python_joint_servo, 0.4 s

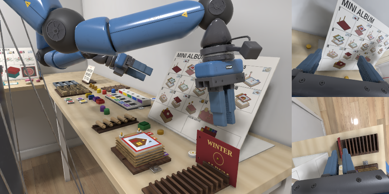R joints 3 36 66 -10 -95 -128, 669 -280 150, 12 -18 -98, -83 -56 0, 15. L joints -35 -17 121 -46 -58 -105, 478 101 187, 88 12 -45, 31 -88 35, 94. Torso joints 794. Base. Camera 532 -716 317, -6 96 -26, 100 6 -2
right.servo_j([0.045, 0.634, 1.150, -0.171, -1.654, -2.232])
right.gripper.move(0.015)
left.servo_j([-0.618, -0.299, 2.105, -0.802, -1.020, -1.830])
left.gripper.move(0.094)
torso.move(0.794)
base.move(0.000, 0.000, 0.000)

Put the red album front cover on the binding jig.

right.servo_j([0.048, 0.643, 1.104, -0.170, -1.618, -2.229])
left.servo_j([-0.617, -0.296, 2.103, -0.801, -1.021, -1.828])
